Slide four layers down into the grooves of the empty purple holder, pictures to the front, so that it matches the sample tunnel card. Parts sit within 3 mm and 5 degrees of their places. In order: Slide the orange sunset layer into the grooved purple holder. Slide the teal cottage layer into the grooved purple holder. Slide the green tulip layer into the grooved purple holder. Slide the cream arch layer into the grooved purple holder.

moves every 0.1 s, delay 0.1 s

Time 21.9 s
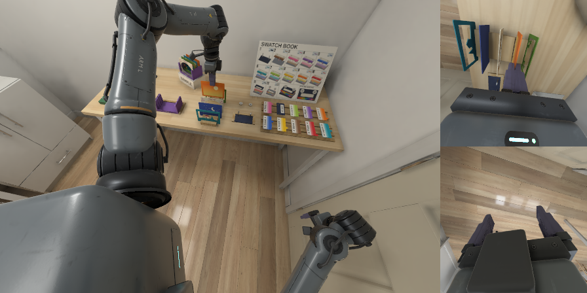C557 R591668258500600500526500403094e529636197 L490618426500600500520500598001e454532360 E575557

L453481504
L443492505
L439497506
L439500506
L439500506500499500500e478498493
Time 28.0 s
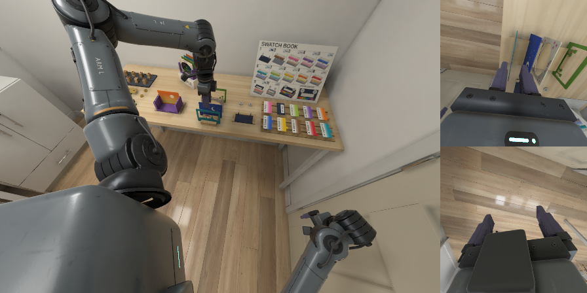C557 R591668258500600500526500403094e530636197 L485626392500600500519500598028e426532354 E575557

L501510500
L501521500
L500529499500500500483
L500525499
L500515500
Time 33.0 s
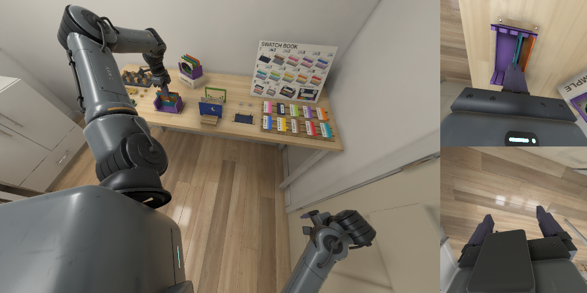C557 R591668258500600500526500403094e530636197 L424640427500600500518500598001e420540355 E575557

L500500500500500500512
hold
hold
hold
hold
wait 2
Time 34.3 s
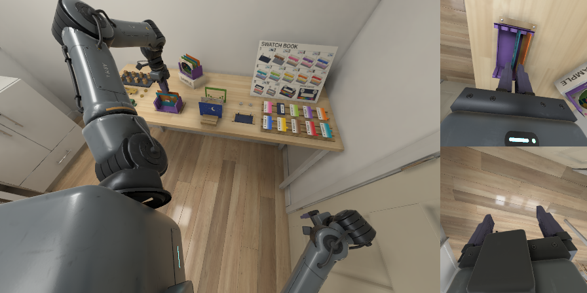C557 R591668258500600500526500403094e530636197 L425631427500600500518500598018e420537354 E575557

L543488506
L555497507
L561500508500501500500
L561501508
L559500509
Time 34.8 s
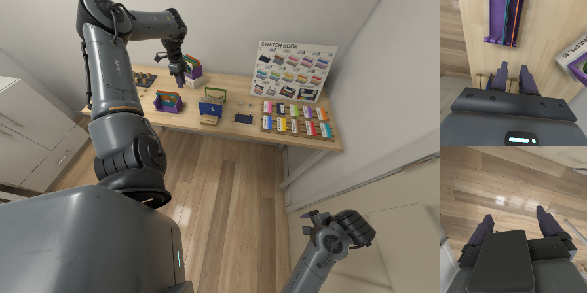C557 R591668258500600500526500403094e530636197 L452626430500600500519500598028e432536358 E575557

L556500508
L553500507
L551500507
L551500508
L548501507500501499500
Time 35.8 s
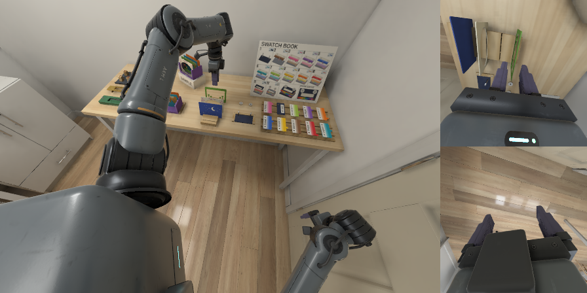C557 R591668258500600500526500403094e530636197 L494626436500600500519500598028e468542364 E575557

L500500500
L500501500
L499505500
L499512500
L499523500
L499529500500501500483
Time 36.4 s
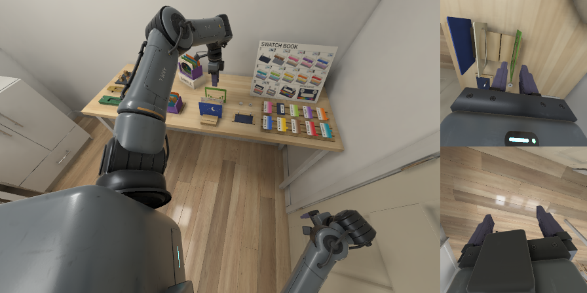C557 R591668258500600500526500403094e530636197 L494628437500600500519500598028e467543364 E575557

L499523500
L500513500
L500506500
hold
hold
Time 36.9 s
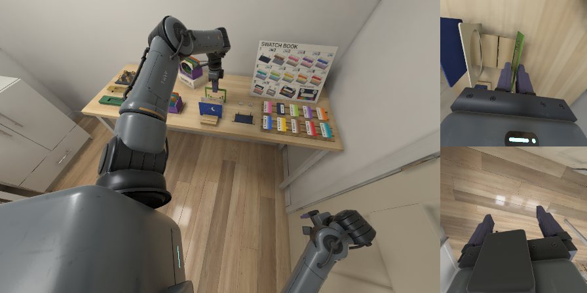C557 R591668258500600500526500403094e530636197 L494639436500600500520500598011e467548366 E575557

L500499500500500500489
hold
hold
hold
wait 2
L500495500
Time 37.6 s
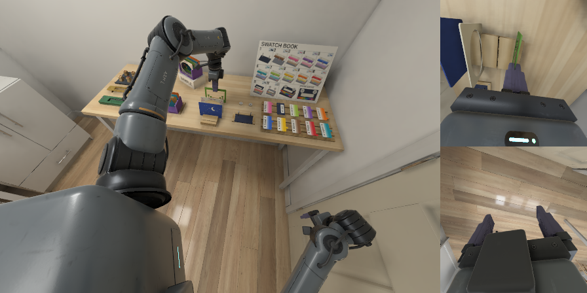C557 R591668258500600500526500403094e530636197 L494638436500600500520500598001e466548366 E575557

L500487500
L501472501
L500458501
L497451500500503500500
L493453498500509501500
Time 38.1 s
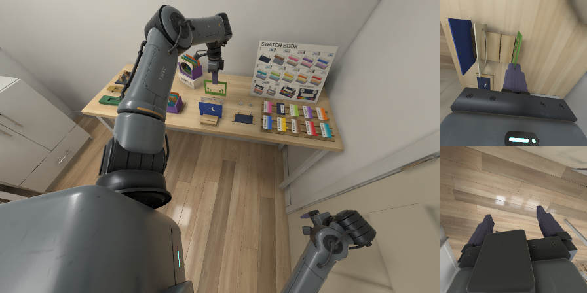C557 R591668258500600500526500403094e530636197 L494624437501600500521500598001e467542364 E575557

L483465496500522501500
L473480494499534500500
L466492493499541500500e474477491
L464498492500544500500
L464500492500545500500
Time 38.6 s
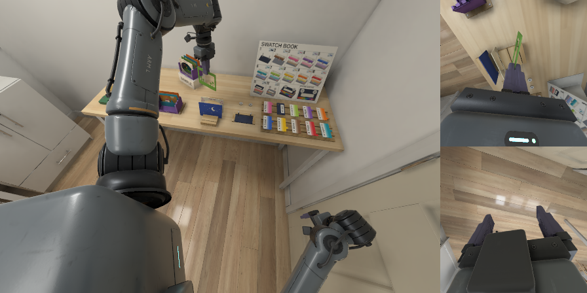C557 R591668258500600500526500403094e530636197 L481611434500600500570500571001e460529359 E575557

L464500493500545500500
L464500493500546500500
L464500493500546501500
L464499493500545501500
L465499492500545500500
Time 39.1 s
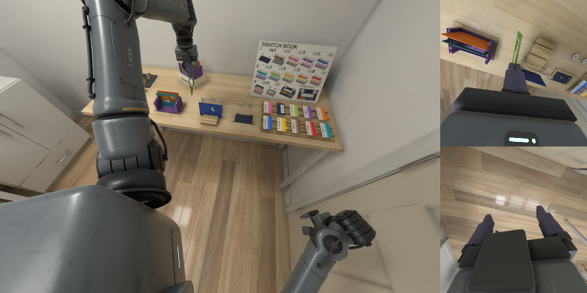C557 R591669258500600500526500403094e529636197 L461611430500600500600500491001e448520352 E575557

L465500492499545500500
L464500493499546500500
L464500493500546499500
L464500493500545499500
L464500493500545500500
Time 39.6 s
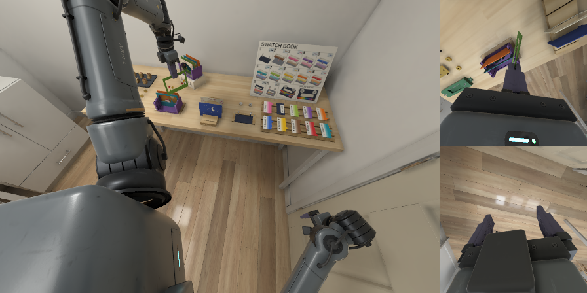C557 R591668258500600500526500403094e529636197 L441611425500600500557500418001e444513347 E575557

L465500493500544500500
L469502493500540500500
L474507494500534500500
L483517497500521500500
L493525499500509500500
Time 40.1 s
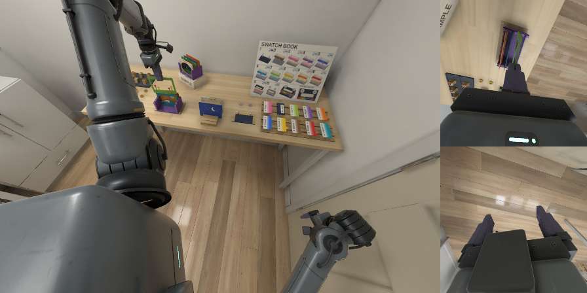C557 R591669258500600500526500403094e529636197 L424613422500600500487500401001e443512345 E575557

L498522500
L500513500
L500506500
hold
hold
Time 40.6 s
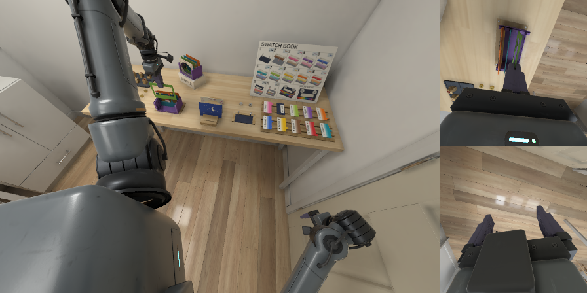C557 R591669258500600500526500403094e530636197 L423621422500600500482500402001e442516349 E575557

L500500500500501500500
hold
hold
L500502500
L499504500
L499507500
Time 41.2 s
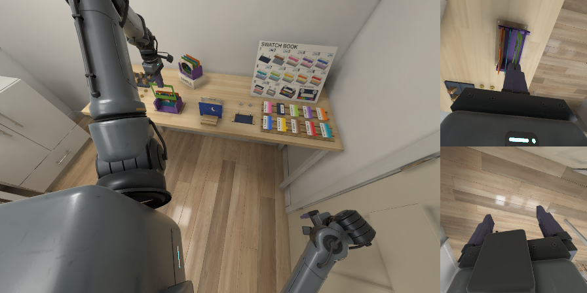C557 R591669258500600500526500403094e529636197 L423622422500600500482500402001e442516349 E575557

L500508500
L500511500
L500514500
L500518500
L500522500
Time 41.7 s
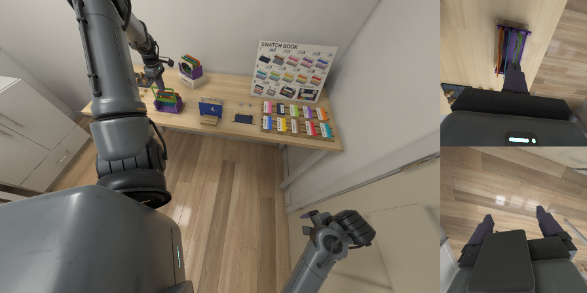C557 R591669258500600500526500403094e529636197 L423627422500600500482500402001e442519351 E575557

L500524500
L500522500
L500516500
L500510500
L500505500
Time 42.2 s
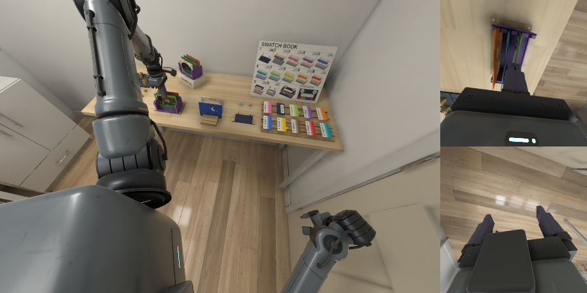C557 R591669258500600500526500403094e529636197 L423639422500600500482500402001e441525355 E575557

hold
hold
hold
L500500500500499500512
hold
hold
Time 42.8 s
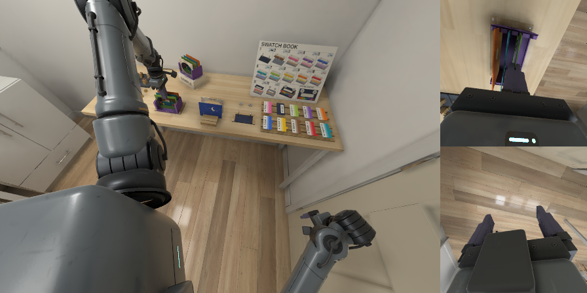C557 R591669258500600500526500403094e529636197 L423640422500600500482500402001e441526355 E575557

hold
hold
hold
hold
hold
L500493500
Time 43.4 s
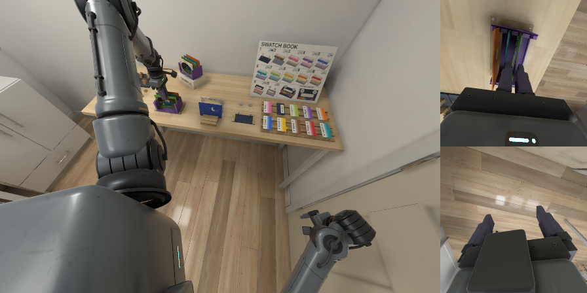C557 R591669258500600500526500403094e529636197 L423640422500600500482500402013e441526355 E575557

L500485500500500500515
L501474500500499500500
L504467500500495500500
L512474499500484500500
L521487498500472500500
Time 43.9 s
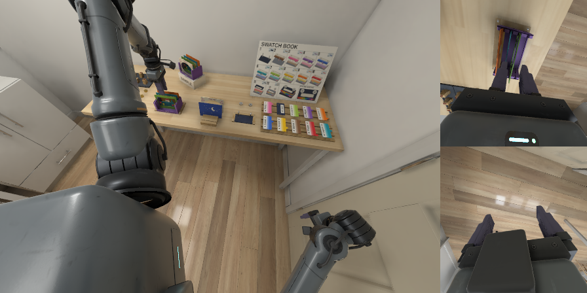C557 R591669258500600500526500403094e530636197 L424628422500600501489501401028e442520351 E575557

L529495496500462500500
L533498496500457500500
L533500496500455500500
L534500497500455500500
L534500497500455500500
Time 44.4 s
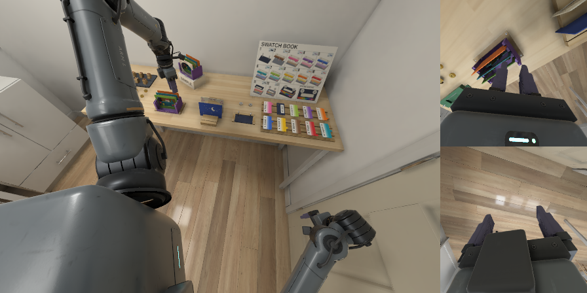C557 R591669258500600500526500403094e530636197 L441626420500600500562500421028e441516348 E575557

L534500496500455500500
L534501496499455500500
L534501496500454500500
L533500496500454500500
L533500496500455500500
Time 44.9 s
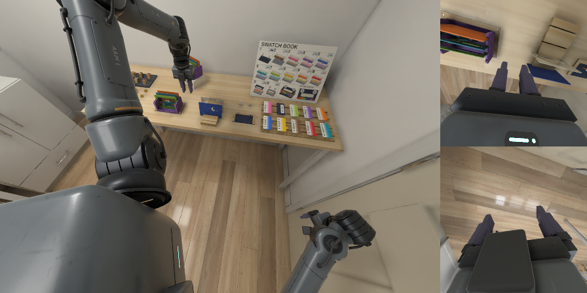C557 R591669258500600500526500403094e530636197 L460626418500600500600500497028e439519350 E575557

L534500497500455500500
L534500497500455500500
L534501496500455500500
L533501496500455500500
L532500496500457500500
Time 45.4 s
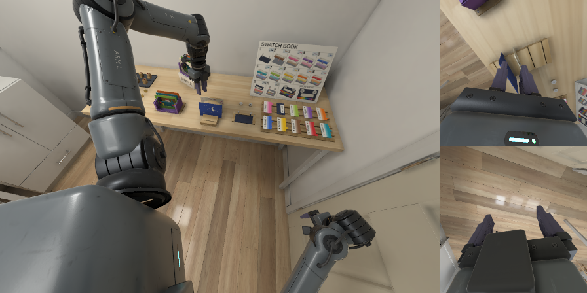C557 R591669258500600500526500403094e530636197 L479626416500600500567500575028e439526355 E575557

L529500497500462500500
L520501498500473500500
L510500499500485500500
L504500500500494500500
hold
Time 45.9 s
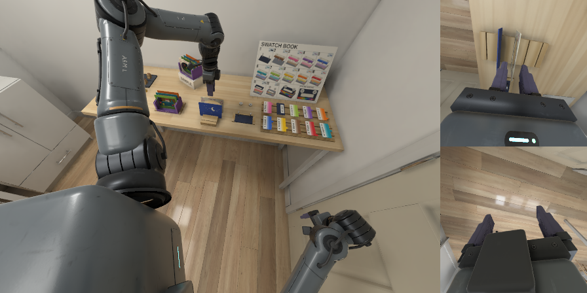C557 R591669258500600500526500403094e530636197 L490626414500600500520500598028e443533360 E575557

L500500500
hold
L500501500
L500504500
L500509499
L500521499
L500530499500500500483
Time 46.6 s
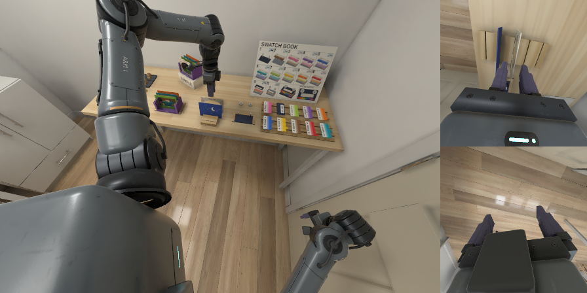C557 R591669258500600500526500403094e529636197 L490628414500600500520500598028e443534360 E575557

L500525500
L500515500
L501506500
L501502500
hold
